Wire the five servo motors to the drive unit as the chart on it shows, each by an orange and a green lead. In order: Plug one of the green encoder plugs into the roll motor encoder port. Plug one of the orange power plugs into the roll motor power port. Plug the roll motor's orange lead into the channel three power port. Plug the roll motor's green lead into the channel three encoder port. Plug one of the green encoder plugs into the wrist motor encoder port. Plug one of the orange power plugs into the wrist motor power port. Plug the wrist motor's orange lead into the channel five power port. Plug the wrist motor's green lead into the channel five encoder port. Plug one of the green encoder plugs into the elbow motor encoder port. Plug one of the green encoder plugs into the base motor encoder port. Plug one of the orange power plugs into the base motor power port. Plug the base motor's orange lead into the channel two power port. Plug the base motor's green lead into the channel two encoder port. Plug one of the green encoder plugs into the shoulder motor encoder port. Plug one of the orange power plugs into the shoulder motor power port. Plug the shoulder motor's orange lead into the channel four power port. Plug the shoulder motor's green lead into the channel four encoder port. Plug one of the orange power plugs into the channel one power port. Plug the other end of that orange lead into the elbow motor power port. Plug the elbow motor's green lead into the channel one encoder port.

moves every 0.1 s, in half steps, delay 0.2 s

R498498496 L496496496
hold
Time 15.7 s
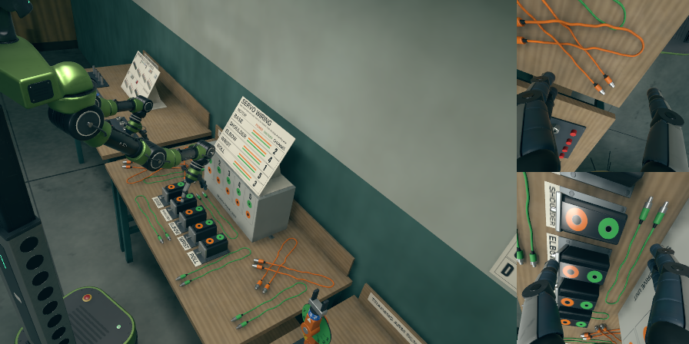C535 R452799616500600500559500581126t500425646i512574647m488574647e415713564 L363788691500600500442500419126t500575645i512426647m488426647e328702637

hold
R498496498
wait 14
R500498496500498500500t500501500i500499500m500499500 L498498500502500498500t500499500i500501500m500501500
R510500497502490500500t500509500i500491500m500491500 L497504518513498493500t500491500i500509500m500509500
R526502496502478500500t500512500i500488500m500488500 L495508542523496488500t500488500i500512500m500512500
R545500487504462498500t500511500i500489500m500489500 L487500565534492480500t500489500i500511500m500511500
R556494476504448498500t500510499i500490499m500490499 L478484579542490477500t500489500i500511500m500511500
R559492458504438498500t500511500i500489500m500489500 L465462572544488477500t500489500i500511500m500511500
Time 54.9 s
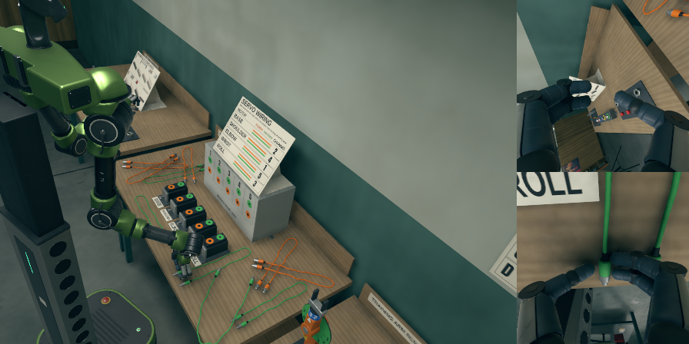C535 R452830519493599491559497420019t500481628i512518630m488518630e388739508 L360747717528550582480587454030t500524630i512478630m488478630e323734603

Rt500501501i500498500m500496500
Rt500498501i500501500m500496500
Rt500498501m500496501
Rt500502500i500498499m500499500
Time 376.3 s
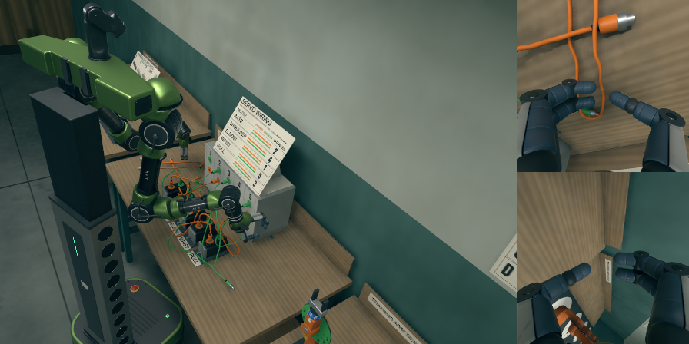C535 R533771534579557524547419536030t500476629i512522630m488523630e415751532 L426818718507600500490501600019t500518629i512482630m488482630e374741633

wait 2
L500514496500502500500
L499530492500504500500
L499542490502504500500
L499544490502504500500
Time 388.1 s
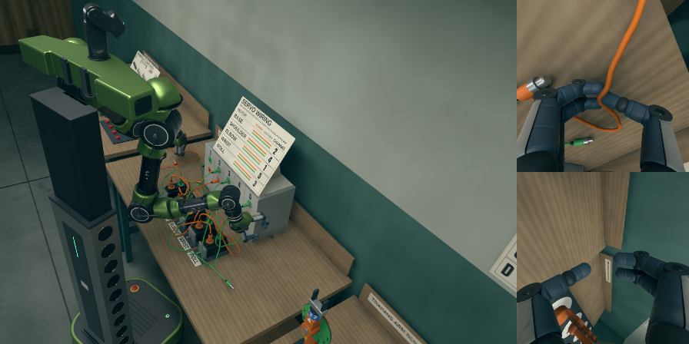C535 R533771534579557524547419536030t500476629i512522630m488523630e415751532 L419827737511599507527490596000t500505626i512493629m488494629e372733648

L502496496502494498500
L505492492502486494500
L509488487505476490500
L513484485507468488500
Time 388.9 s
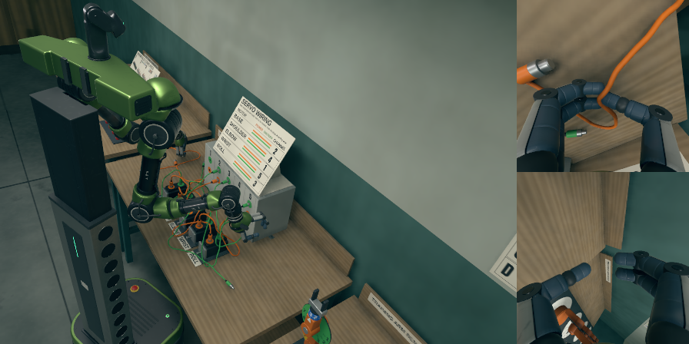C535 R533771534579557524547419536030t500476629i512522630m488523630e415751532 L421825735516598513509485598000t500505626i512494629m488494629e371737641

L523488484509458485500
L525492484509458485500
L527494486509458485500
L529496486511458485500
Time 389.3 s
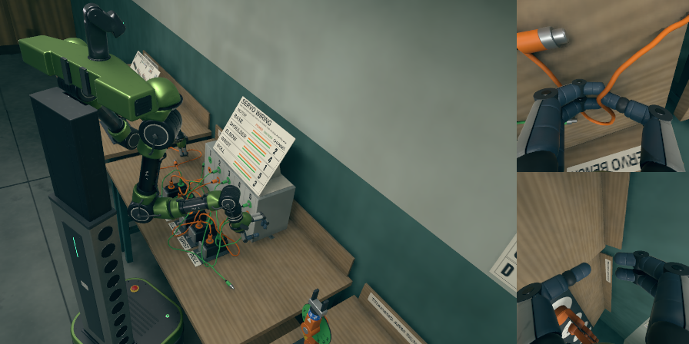C535 R533771534579557524547419536030t500476629i512522630m488523630e415751532 L425822732520595523484480597000t500505626i512494629m488494629e372740635

L533500490511460485500
L532504496509464487500
L528506502507470488500
L524506504505476492500
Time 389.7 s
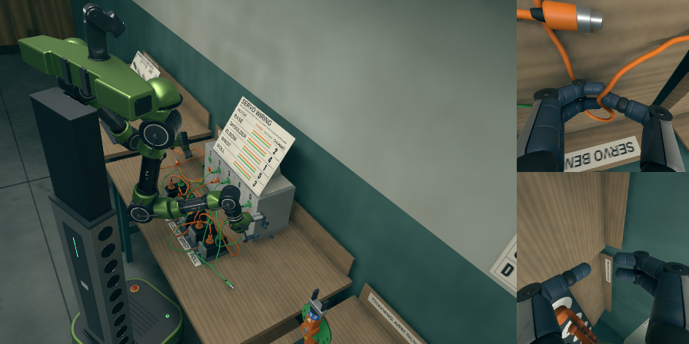C535 R533771534579557524547419536030t500476629i512522630m488523630e415751532 L430822731521591534459477588000t500505626i512494629m488494629e376739634

L514504501
L508500499502492498500
L500498498
hold
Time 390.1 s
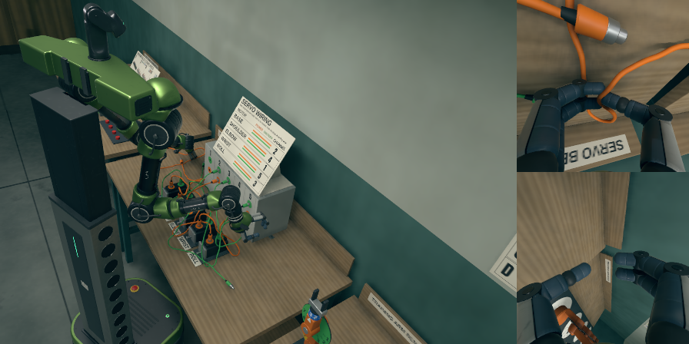C535 R533771534579557524547419536030t500476629i512522630m488523630e415751532 L434823731521589541445476580000t500505626i512494629m488494629e383734638

hold
hold
hold
hold
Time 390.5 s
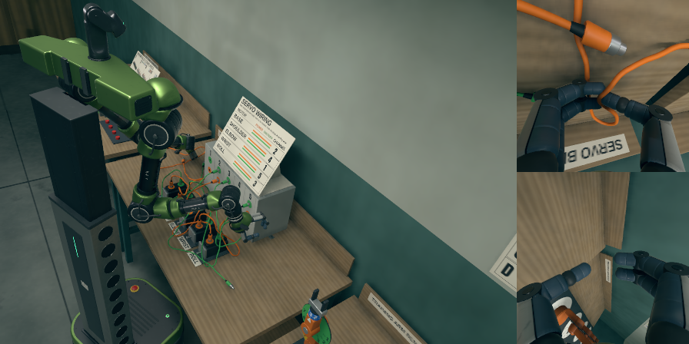C535 R533771534579557524547419536030t500476629i512522630m488523630e415751532 L434823731520589541444476579000t500505626i512494629m488494629e384733639

hold
hold
hold
hold
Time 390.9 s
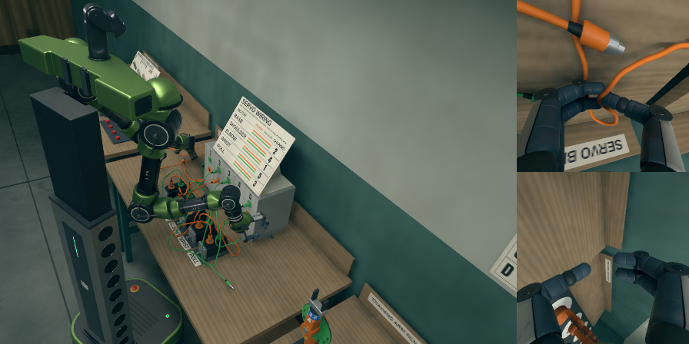C535 R533771534579557524547419536030t500476629i512522630m488523630e415751532 L434823731520589541444476579000t500505626i512494629m488494629e384733639

hold
hold
hold
hold
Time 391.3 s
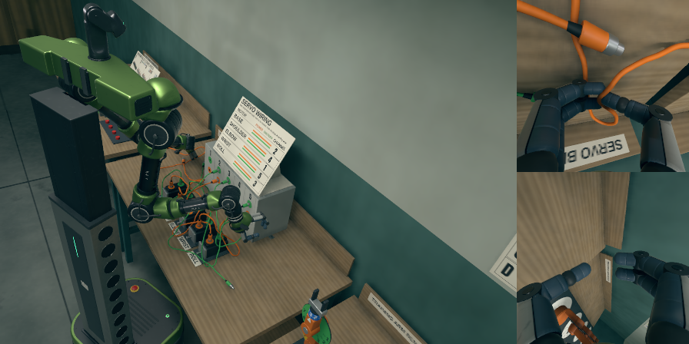C535 R533771534579557524547419536030t500476629i512522630m488523630e415751532 L434823731520589541444476579000t500505626i512494629m488494629e384733639

hold
hold
hold
hold
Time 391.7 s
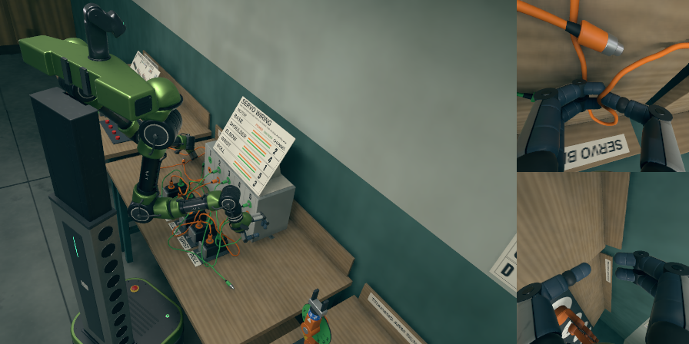C535 R533771534579557524547419536030t500476629i512522630m488523630e415751532 L434823731520589541444476579000t500505626i512494629m488494629e384733639

hold
hold
hold
hold
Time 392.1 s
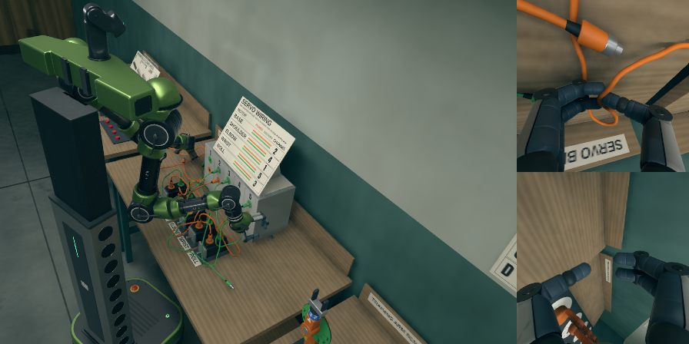C535 R533771534579557524547419536030t500476629i512522630m488523630e415751532 L434823731520589541444476579000t500505626i512494629m488494629e384733639

hold
hold
hold
L492478503496500502500
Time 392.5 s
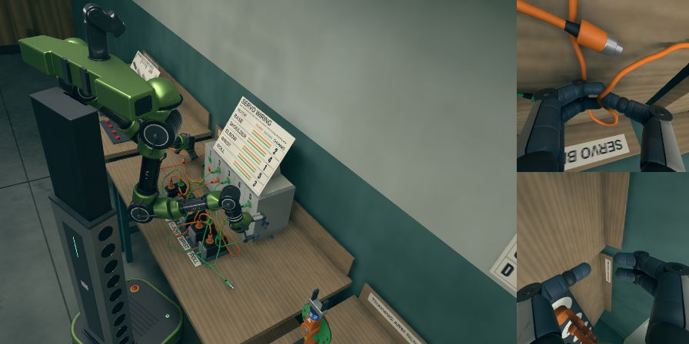C535 R533771534579557524547419536030t500476629i512522630m488523630e415751532 L434823731520589541444476579000t500505626i512494629m488494629e384733639

L483460509492500503500
L477444512488500505500
L475440512485500507500
L477436512485500507500
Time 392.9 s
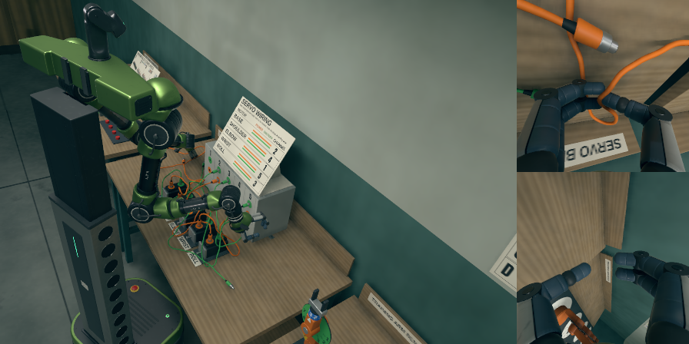C535 R533771534579557524547419536030t500476629i512522630m488523630e415751532 L434821732519590540444477580000t500505626i512494629m488494629e382735638

L477436512485500507500
L475438514485500507500
L473440518485498507500
L468442520488498505500
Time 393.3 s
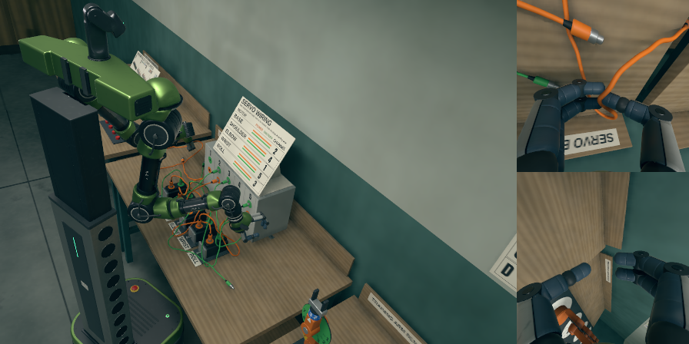C535 R533771534579557524547419536030t500476629i512522630m488523630e415751532 L429810734516594532445482581000t500505626i512494629m488494629e379737637

L466444522488500505500
L464444523488500505500
L464444523488500505500
L464446523490498505500
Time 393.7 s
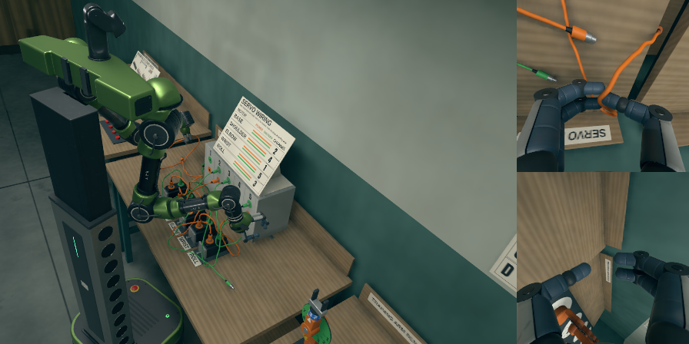C535 R533771534579557524547419536030t500476629i512522630m488523630e415751532 L424801737512596524445487582000t500505626i512494629m488494629e377736640

L464446523489498507500
L466444522489500507500
L466442522488500505500
L466444520488500505500
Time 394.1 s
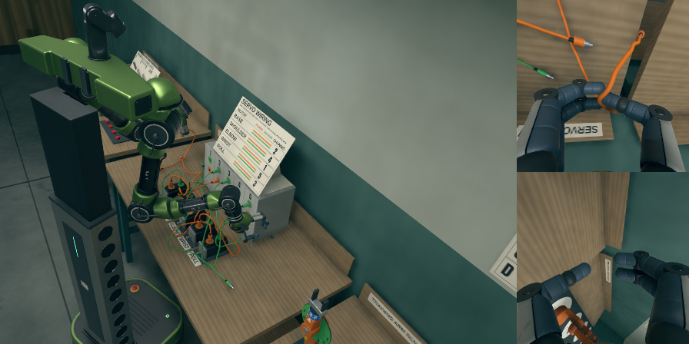C535 R533771534579557524547419536030t500476629i512522630m488523630e415751532 L418792742509598517445491583000t500505626i512494629m488494629e377733644

L468440520490498505500
L471440516489498507500
L475438512489498507500
L480436505487500507500
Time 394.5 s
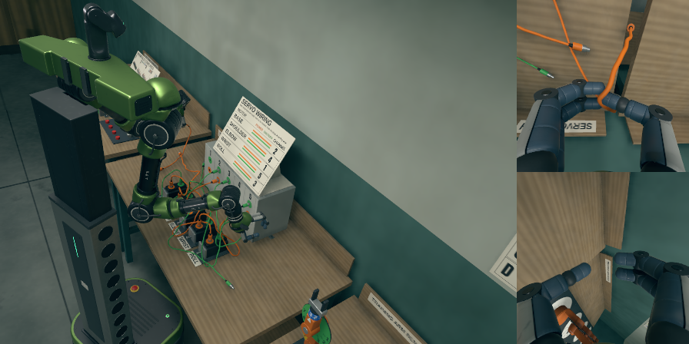C535 R533771534579557524547419536030t500476629i512522630m488523630e415751532 L413782745506599510445495583000t500505626i512494629m488494629e376730650

L486436495488500505500
L491444479490500505500
L493456463492500503500
L494474447
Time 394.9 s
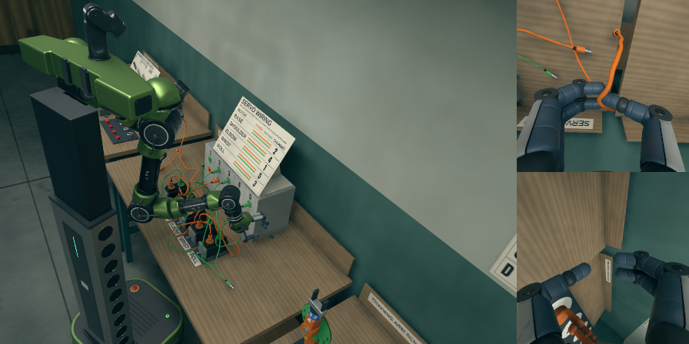C535 R533771534579557524547419536030t500476629i512522630m488523630e415751533 L409772747502600503445498583000t500505626i512494629m488494629e377726654

L494488441
L494504439
L494514447
L497514464
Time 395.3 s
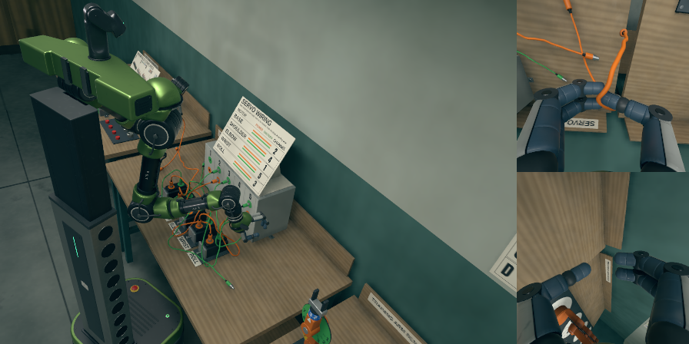C535 R533771534579557524547419536030t500476629i512522630m488523630e415751533 L408766739501600500445500583000t500505626i512494629m488494629e376729651

L497508482
hold
hold
hold
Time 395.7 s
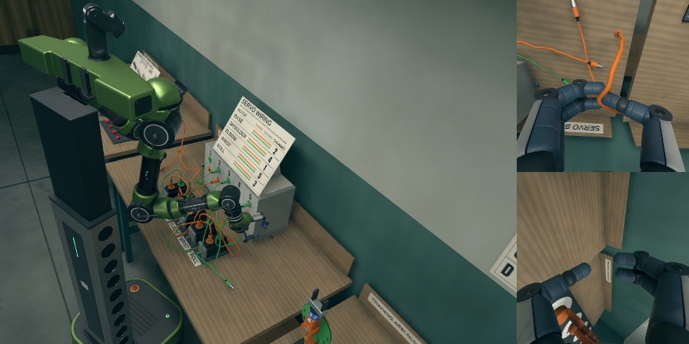C535 R533771534579557524547419536030t500476629i512522630m488523630e415751532 L408768732501600500445500583000t500505626i512494629m488494629e375734645

hold
hold
hold
hold
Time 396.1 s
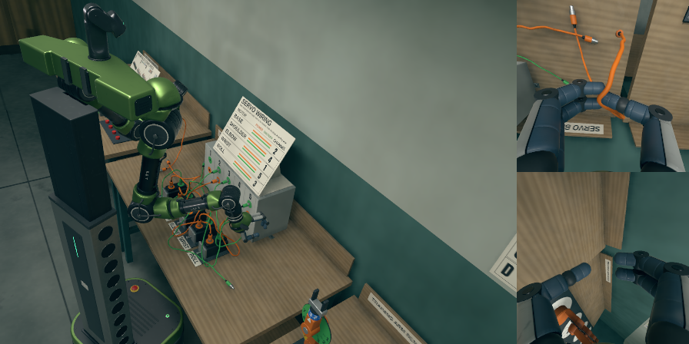C535 R533771534579557524547419536030t500476629i512522630m488523630e415751533 L408769732500600500445501583000t500505626i512494629m488494629e375734645

hold
hold
hold
hold
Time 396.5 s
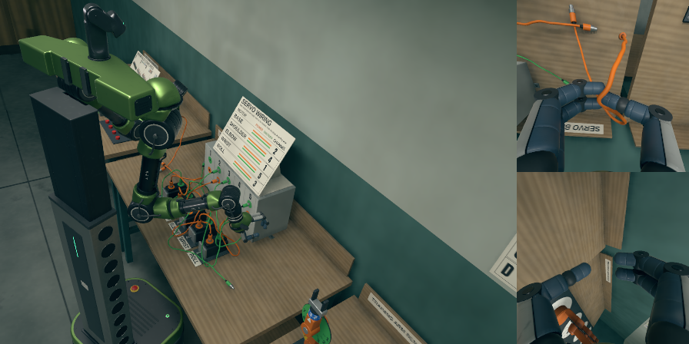C535 R533771534579557524547419536030t500476629i512522630m488523630e415751532 L408768732500600500445501583000t500505626i512494629m488494629e375734645

hold
hold
hold
hold
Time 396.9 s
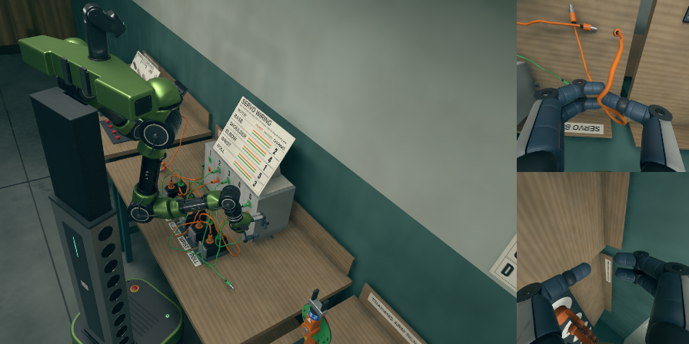C535 R533771534579557524547419536030t500476629i512522630m488523630e415751532 L408768732500600500445501583000t500505626i512494629m488494629e375734645

hold
hold
hold
hold
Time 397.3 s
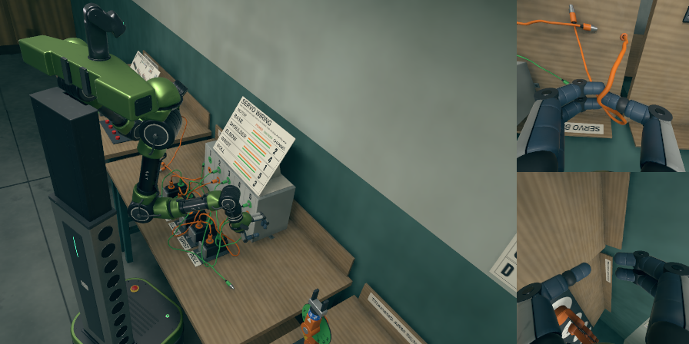C535 R533771534579557524547419536030t500476629i512522630m488523630e415751532 L408768732500600500445501583000t500505626i512494629m488494629e375734645

hold
hold
hold
hold
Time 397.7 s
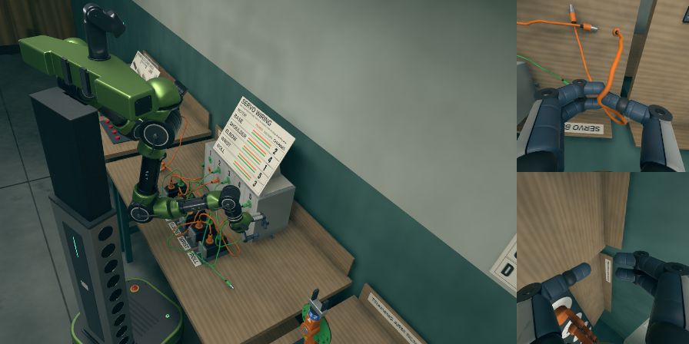C535 R533771534579557524547419536030t500476629i512522630m488523630e415751532 L408768732500600500445501583000t500505626i512494629m488494629e375734645

hold
hold
hold
hold
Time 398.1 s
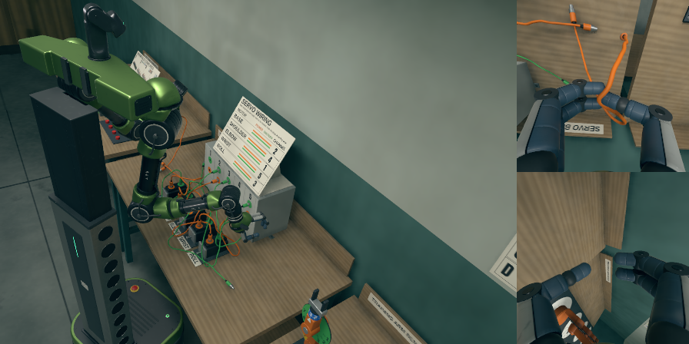C535 R533771534579557524547419536030t500476629i512522630m488523630e415751532 L408768732500600500445501583000t500505626i512494629m488494629e375734645

hold
hold
hold
hold
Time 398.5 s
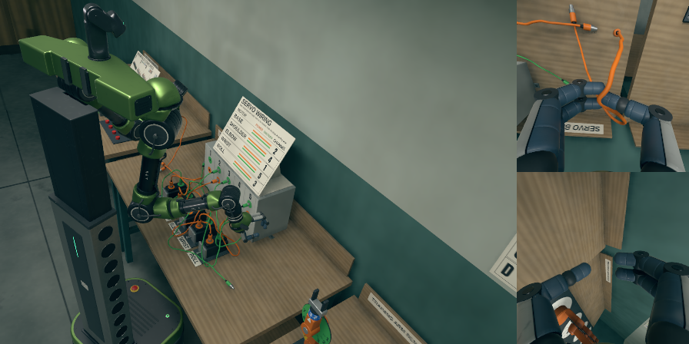C535 R533771534579557524547419536030t500476629i512522630m488523630e415751532 L408768732500600500445501583000t500505626i512494629m488494629e375734645

hold
hold
hold
hold
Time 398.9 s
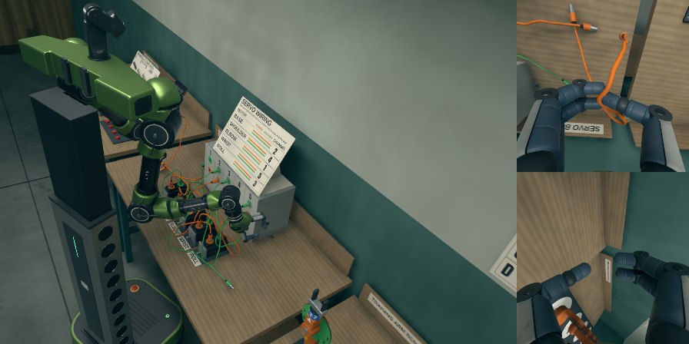C535 R533771534579557524547419536030t500476629i512522630m488523630e415751532 L408768732500600500445501583000t500505626i512494629m488494629e375734645

hold
hold
hold
hold
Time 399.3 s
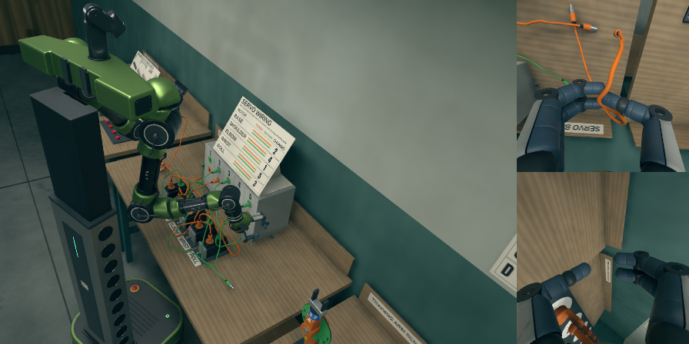C535 R533771534579557524547419536030t500476629i512522630m488523630e415751532 L408768732500600500445501583000t500505626i512494629m488494629e375734645

hold
hold
hold
hold
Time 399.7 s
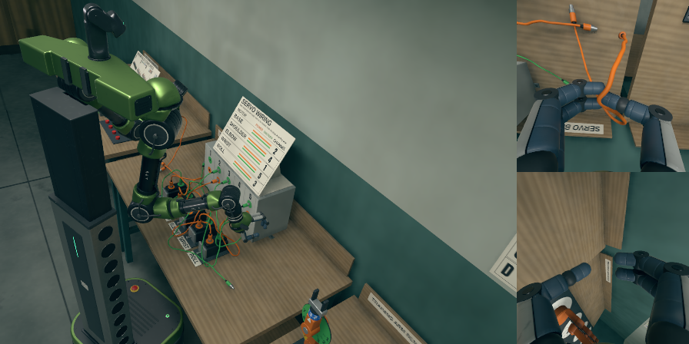C535 R533771534579557524547419536030t500476629i512522630m488523630e415751532 L408768732500600500445501583000t500505626i512494629m488494629e375734645

hold
hold
hold
hold
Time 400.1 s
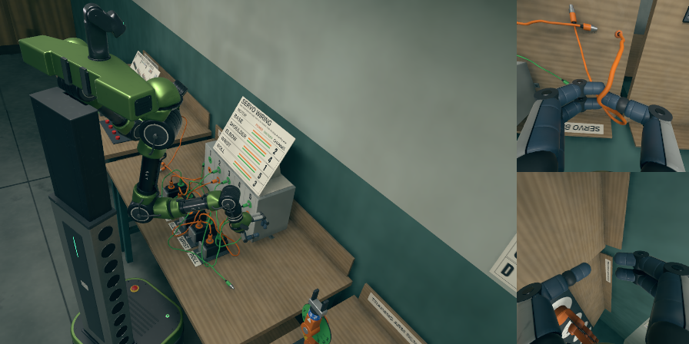C535 R533771534579557524547419536030t500476629i512522630m488523630e415751532 L408768732500600500445501583000t500505626i512494629m488494629e375734645

hold
hold
hold
hold
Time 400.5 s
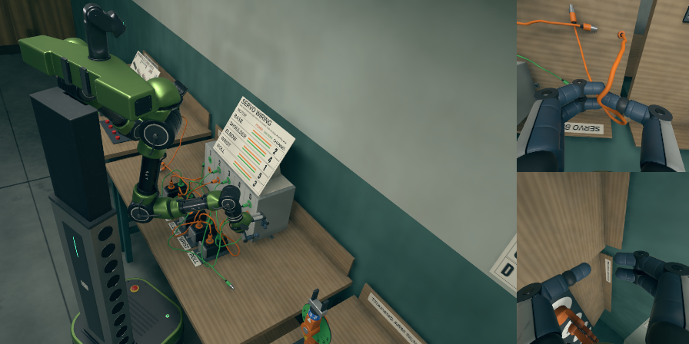C535 R533771534579557524547419536030t500476629i512522630m488523630e415751532 L408768732500600500445501583000t500505626i512494629m488494629e375734645

hold
hold
hold
hold
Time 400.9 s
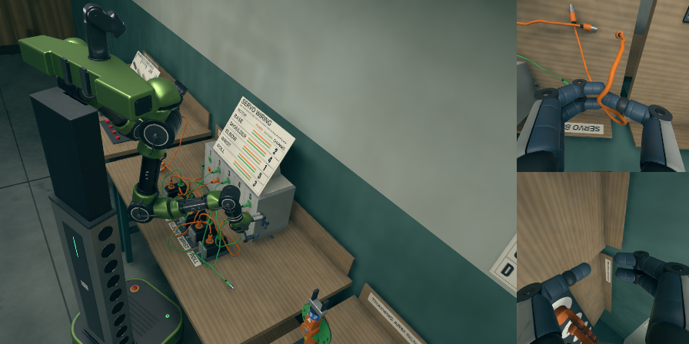C535 R533771534579557524547419536030t500476629i512522630m488523630e415751532 L408768732500600500445501583000t500505626i512494629m488494629e375734645

hold
hold
hold
hold
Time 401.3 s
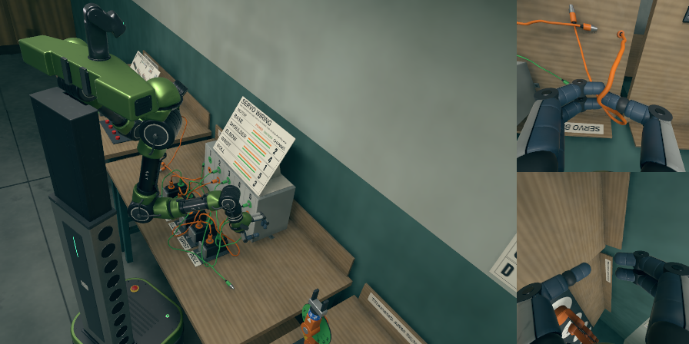C535 R533771534579557524547419536030t500476629i512522630m488523630e415751532 L408768732500600500445501583000t500505626i512494629m488494629e375734645

hold
hold
hold
hold
